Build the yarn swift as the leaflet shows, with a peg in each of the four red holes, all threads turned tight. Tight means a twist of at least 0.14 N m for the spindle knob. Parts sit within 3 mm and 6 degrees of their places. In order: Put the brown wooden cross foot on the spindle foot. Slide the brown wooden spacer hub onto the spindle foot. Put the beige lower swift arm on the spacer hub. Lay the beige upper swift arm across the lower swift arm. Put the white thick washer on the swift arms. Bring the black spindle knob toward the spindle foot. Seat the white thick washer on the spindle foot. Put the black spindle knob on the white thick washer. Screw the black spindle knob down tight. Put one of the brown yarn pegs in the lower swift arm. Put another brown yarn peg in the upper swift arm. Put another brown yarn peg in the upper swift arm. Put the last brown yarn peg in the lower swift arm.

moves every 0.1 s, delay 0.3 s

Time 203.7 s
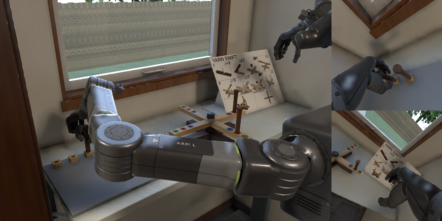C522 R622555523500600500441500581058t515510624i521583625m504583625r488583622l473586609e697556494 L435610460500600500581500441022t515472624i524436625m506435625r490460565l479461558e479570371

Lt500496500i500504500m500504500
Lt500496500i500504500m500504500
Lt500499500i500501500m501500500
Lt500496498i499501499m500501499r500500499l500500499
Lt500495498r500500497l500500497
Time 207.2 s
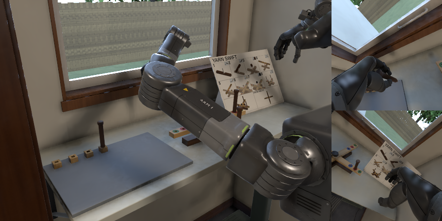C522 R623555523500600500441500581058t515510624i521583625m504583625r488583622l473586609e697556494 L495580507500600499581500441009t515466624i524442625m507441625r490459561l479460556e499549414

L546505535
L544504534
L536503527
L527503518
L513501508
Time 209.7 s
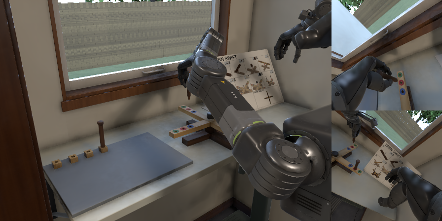C522 R623555523500600500441500581058t515510624i521583625m504583625r488583622l473586609e697556494 L527584532500600500581500441009t516466625i524442625m506442625r490459561l479460555e531551440

L500518498e494513502
L500512498e495514502
L499510498e497509502
L499509498e498506501
hold
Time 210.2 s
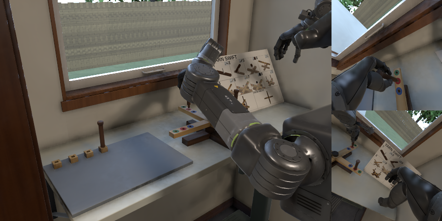C522 R623555523500600500441500581058t515510624i521583625m504583625r488583622l473586609e697556494 L527594532500600500581500441009t516466625i524442625m506442625r490459561l479460555e527556440

L500501498
hold
Lt499495499m500502499
hold
L500501498
L500505498
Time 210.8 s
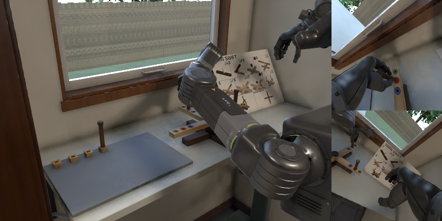C522 R623555523500600500441500581058t515510624i521583625m504583625r488583622l473586609e697556494 L527597532500600500581500441009t516466625i524442625m506442625r490459561l479460555e525559440

L500506498t500498499i499501499m500501499
Lt501500500i500500501m500501500
Lt500501500i500499500m500499500
Lt500502500i500498500m500498500
Lt500502500i500498499m500497500
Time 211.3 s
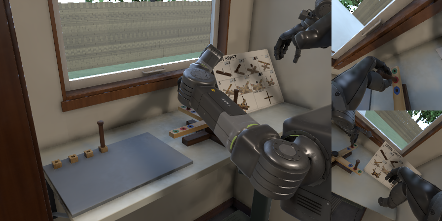C522 R623555523500600500441500581058t515510624i521583625m504583625r488583622l473586609e697556494 L527599531500600500581500441009t515466625i524442625m506442625r490459561l479460555e525560440

Lt500503500i500497500m500497500
L499499499t500507500i500492500m500492500r500500502l500500502
Lt500508500i500491500m500491500
hold
Lr500500502l500500502
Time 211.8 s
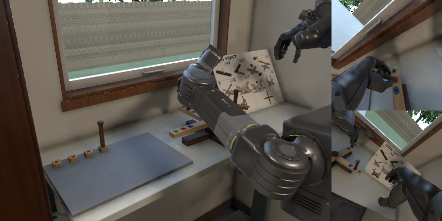C522 R623555523500600500441500581058t515510624i521583625m504583625r488583622l473586609e697556494 L527599531500600500581500441015t515469625i524439625m506439625r490459561l479460555e525560440

Li499499500r500500502
Lr500500502
Lr500500502
Ll501501501
Lr500501501
hold
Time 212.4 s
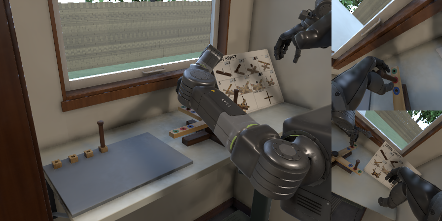C522 R623555523500600500441500581058t515510624i521583625m504583625r488583622l473586609e697556494 L527600532500600500581500441032t515477625i523430625m506430625r490459565l478460558e525560440

hold
L500486498l500500501
L500473498
L500456498
L498451496t500501499i500498500m500498500
L486457487
L472472477500501500500t500501500
L459489469e458492472
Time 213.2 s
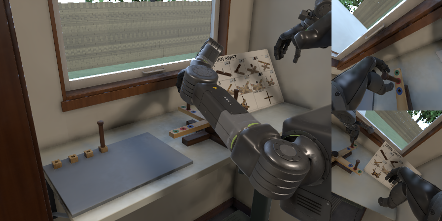C522 R623555523500600500441500581058t515510624i521583625m504583625r488583622l473586609e697556494 L527591532500600500581500441032t515477625i523430625m506430625r490460566l479461560e527556440

L455500465500501499500e453497468
L455506464500501499500e454502466
L456507464500502500500e457506464
L456506464e462506465
L455506463e465509464
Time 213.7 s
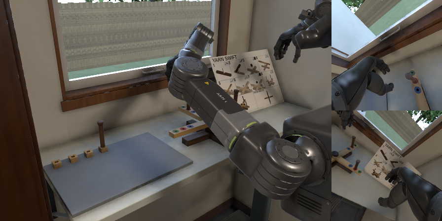C522 R622555523500600500441500581058t515510624i521583625m504583625r488583622l473586609e697556494 L514579521500600500580500441035t515478625i523429625m506428625r490460566l479461560e515550431

L455505463500501499500e469507463
L455507464500502499500
L454506464
L455506464499502500500
L455506464
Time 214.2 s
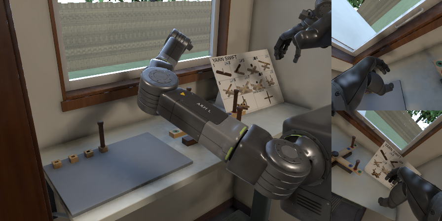C522 R623555523500600500441500581058t515510624i521583625m504583625r488583622l473586609e697556494 L492583504500600501579500439035t515478625i523429625m506428625r490460566l479461560e496553412

L455506464500501500500e484510464
L455507464500501500500e486510464
L456506464500501500500e488510468
L456506465500501500500e490511470
L458506466500501500500e492510472
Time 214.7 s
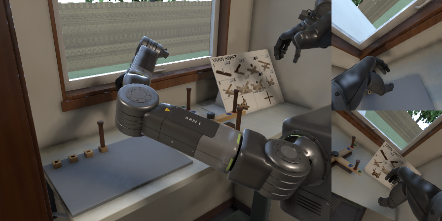C522 R623555523500600500441500581058t515510624i521583625m504583625r488583622l473586609e697556494 L472586489500600500577500437035t515478625i523429625m506428625r490460566l479461560e486559394

L465505472500501500500e495507478
L477503481
L489500490
hold
L500498499
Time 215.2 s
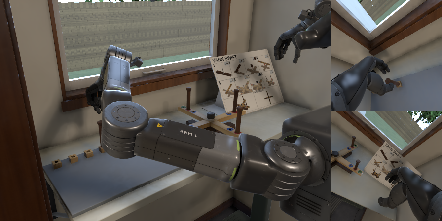C522 R622555523500600500441500581058t515510624i521583625m504583625r488583622l473586609e697556494 L449590471501600500576500435035t515478625i523429625m506428625r490460566l479461560e481563380

hold
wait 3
L502499500
hold
hold
hold
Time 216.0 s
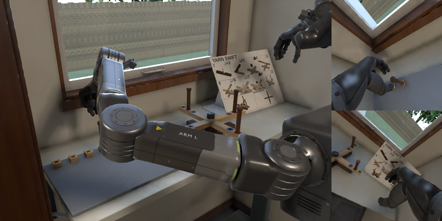C522 R622555523500600500441500581058t515510624i521583625m504583625r488583622l473586609e697556494 L446590469500600500576500435035t515478625i523429625m506428625r490460566l479461560e481564378

L501512499
L501526499t500496500i500502500m500503500
L500538499t500495500i500504500m500505500
L500539499
L500533499t500499500i500499500m500501500
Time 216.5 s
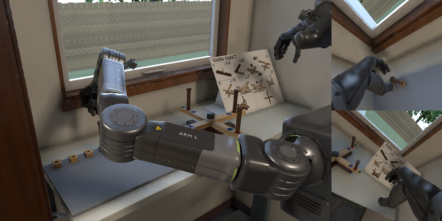C522 R622555523500600500441500581058t515510624i521583625m504583625r488583622l473586609e697556494 L446592469500600500576500435035t515478625i523429625m506428625r490460566l479461560e481564378

L501524499t500495499i500501500m500502499r500499498l500500498
L501512499t500499500m500501500r500499500l501500500
L501504499t500497499i500501500m500502500l500500499
Lt500497499i500501500m500502500r500500498l500500499
Lt500498500i500502500r500501500l500500501
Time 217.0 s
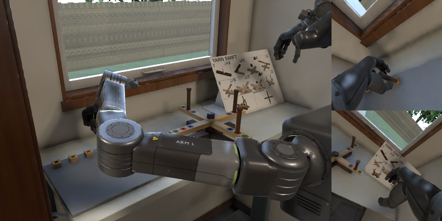C522 R622555523500600500441500581058t515510624i521583625m504583625r488583622l473586609e697556494 L446608469500600500576500435027t515474625i523431625m506432625r490460566l479461560e479572376

Lt500498500i500504500m500505500l500500501
Lt500498501i500504500r500500502
Li500504500m500504500
Lt499497500i500504500m500505500
Lt499496500i500504500
Lt500495500i500504500m500505500
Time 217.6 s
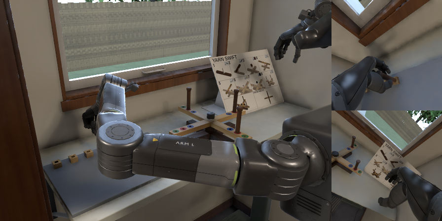C522 R622555523500600500441500581058t515510624i521583625m504583625r488583622l473586609e697556494 L446610469500600500576500435017t516469624i523436625m506438625r490460566l478461560e479572375

Lt500501500i500504500m500499500
Li500504500
Lt500501499i500505500
Li500505500
Lt500496499i500500499m500502499
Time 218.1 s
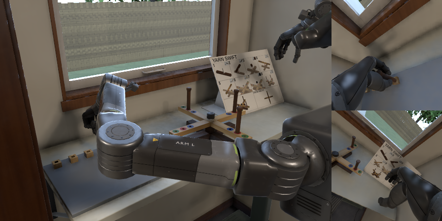C522 R622555523500600500441500581058t515510624i521583625m504583625r488583622l473586609e697556494 L446610469500600500576500435011t515467625i523441625m506441626r490460566l478461560e479572375

Lt500494499i500500499m500503499r500500498l501500498
Lr500500497
Li500501500l501500497
Lr500500497
Lt500497499l500500498
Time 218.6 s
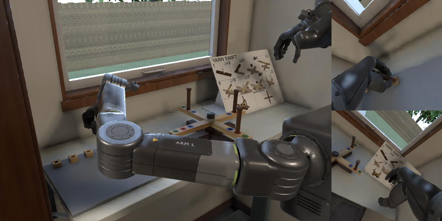C522 R622555523500600500441500581058t515510624i521583625m504583625r488583622l473586609e697556494 L446610469500600500576500435010t515467624i524445625m506440625r490460566l478461560e479572375

Lr500499498
L500495499
L500489499e501493500
L502478500
L504468500
L514463502
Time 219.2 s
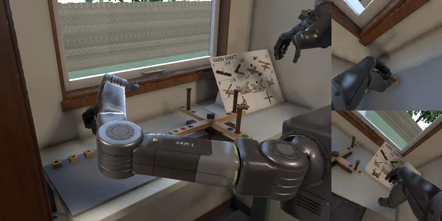C522 R622555523500600500441500581058t515510624i521583625m504583625r488583622l473586609e697556494 L446610469500600500576500435009t515466624i524445625m506440626r490459562l479461556e479572375

L530464505
L546471508
L554481510e503488508
L559488511e505486511
L560491511
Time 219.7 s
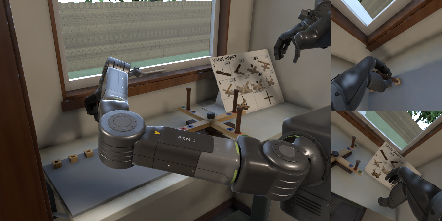C522 R622555523500600500441500581058t515510624i521583625m504583625r488583622l473586609e697556494 L451596470500600500576500435009t515466624i524445625m506440626r490459561l479461556e480566377

L560492510
L560491511
L560491511
L560491511e511485526
L559491510e514483529
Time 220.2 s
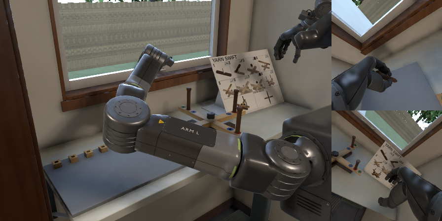C522 R622555523500600500441500581058t515510624i521583625m504583625r488583622l473586609e697556494 L479590475500600500576500435009t515466624i524445625m506440626r490459561l479461556e482560383

L557491510e516483530
L551492509
L540494507
L525496504
L511498500
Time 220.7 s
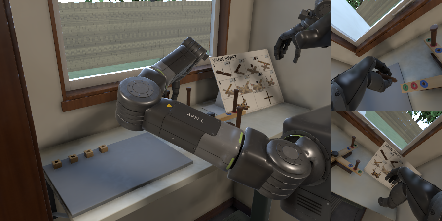C522 R623555523500600500441500581058t515510624i521583625m504583625r488583622l473586609e697556494 L507586481500600500576500435009t515466624i524445625m506440626r490459561l479461556e488553396

hold
hold
hold
hold
hold
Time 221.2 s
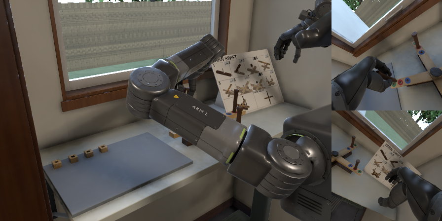C522 R623555523500600500441500581058t515510624i521583625m504583625r488583622l473586609e697556494 L519584483500600500576500435009t515466624i524445625m506440626r490459561l479461556e492551403

L499499499
hold
hold
L499499498
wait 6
Lt499497499m500504498r500500499l500499499
L500500499
L500507499
L500515499
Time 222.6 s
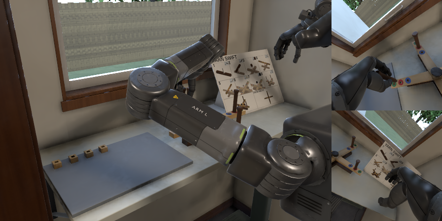C522 R623555523500600500441500581058t515510624i521583625m504583625r488583622l473586609e697556494 L519584483500600500576500435009t515466624i524445625m506440626r490459561l479461556e492551403

L499521499
L499522499
L499518499
L500514499
L500510499
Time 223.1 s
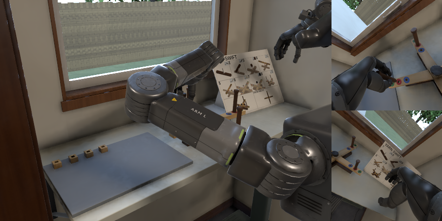C522 R623555523500600500441500581058t515510624i521583625m504583625r488583622l473586609e697556494 L519590483500600500576500435009t515467624i524445625m506441625r490459561l479460555e491553403

L500509499e500501500
L500506499
hold
hold
hold
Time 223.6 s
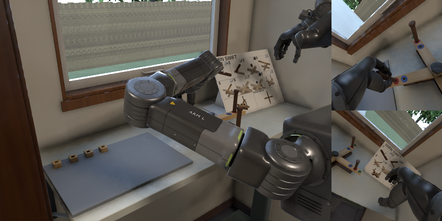C522 R623555523500600500441500581058t515510624i521583625m504583625r488583622l473586609e697556494 L519597483500600500576500435009t515467624i524445625m506441625r490459561l479460555e490557403

hold
L500503498
L500506498i499500500m500502499
L500506498t500499500i499500500m500501500
Lt500501500i500499500m500499500
Lt500502500i501499500m500499500
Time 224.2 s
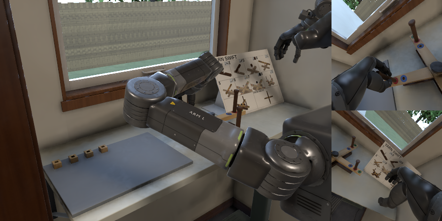C522 R623555523500600500441500581058t515510624i521583625m504583625r488583622l473586609e697556494 L519598483500600500576500435009t515467624i524445625m506441625r490459561l479460555e490556403

L499499499t500502500i501498500m500498500
Lt500503500i500497500m500497500
Lt500506500i500492500m500494500r500500501l500500501
Lt500507500i500488500m500492500r500500502l500501502
Lr500501503l500501503
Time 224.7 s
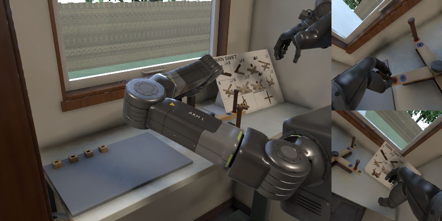C522 R623555523500600500441500581058t515510624i521583625m504583625r488583622l473586609e697556494 L519600483500600500576500435013t515469624i524443625m506439625r490459561l479460555e490557403

Lr500501503
hold
Li500499500r500500502l500500502
hold
hold
L500488499
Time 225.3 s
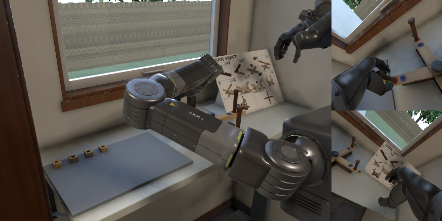C522 R623555523500600500441500581058t515510624i521583625m504583625r488583622l473586609e697556494 L519600483500600500576500435031t515476624i524431625m506430625r491460565l478461559e490557403

L500475499l501500500
L500460499r500500501
L500452497t500503500i500497500m500497500
L496448493t500509500i500491500m500491500e507477494
L491450487t500514500i500486500m500486500e504479488
L483455479e499483480
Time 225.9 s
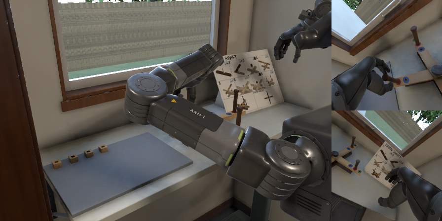C522 R623555523500600500441500581058t515510624i521583625m504583625r488583622l473586609e697556494 L519589483500600500576500435031t515476624i524430625m506430625r491460566l479461559e491554403

L479463473
L480473474
L486482481
L493490490
hold
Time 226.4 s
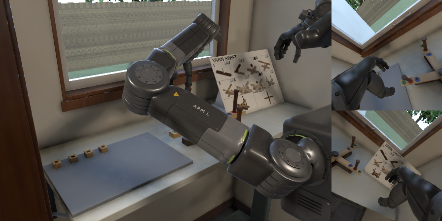C522 R623555523500600500441500581058t515510624i521583625m504583625r488583622l473586609e697556494 L512568475500600500576500435059t515490624i524416625m506416625r491460566l479461559e492545396

hold
hold
hold
hold
hold
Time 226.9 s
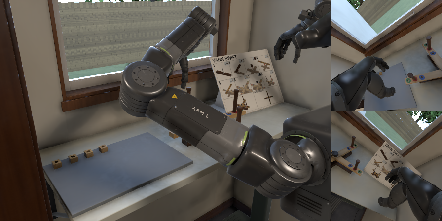C522 R623555524500600500441500581058t515510624i521583625m504583625r488583622l473586609e697556494 L510564472500600500576500435060t515491624i524416625m506416625r491460566l479461559e490545392

hold
hold
hold
hold
hold
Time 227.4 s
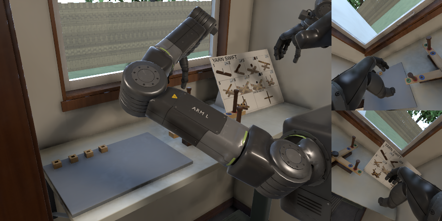C522 R623555523500600500441500581058t515510624i521583625m504583625r488583622l473586609e697556494 L510564472500600500576500435060t515491624i524416625m506416625r491460566l479461559e490545392

hold
hold
hold
hold
hold
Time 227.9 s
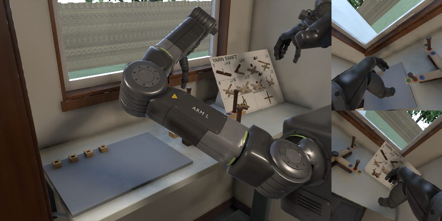C522 R623555523500600500441500581058t515510624i521583625m504583625r488583622l473586609e697556494 L510564472500600500576500435060t515491624i524416625m506416625r491460566l479461559e490545392

done
